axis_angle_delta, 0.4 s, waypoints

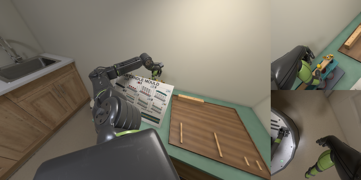R 123 -332 438, -71 23 -67, 61 -28 -74, 96, tips 15 -12 123, 21 106 124, 4 106 125, -13 107 122, -28 104 102. L 388 605 1009, 14 -10 -99, -86 -50 -7, 26, tips 16 -18 106, 16 -75 108, 6 -44 73, -10 -40 64, -22 -40 57. Base. Head 73 42. Camera 45 82 1427, 22 71 -67, 96 -29 0

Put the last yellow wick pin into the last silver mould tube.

right position: 0.0 0.0 0.0; thumb: 0.0 0.0 0.0; index: 0.0 0.0 0.0; ring: 0.0 0.0 0.0
left position: 0.7 -0.7 8.0; rotation: -0.60 0.76 -0.23 0.1; thumb: 0.0 0.0 0.0; index: 0.0 0.0 0.0; middle: 0.0 0.0 0.1; ring: 0.0 0.0 0.2; little: 0.1 0.1 0.3
base: 0.0 0.0 0.0
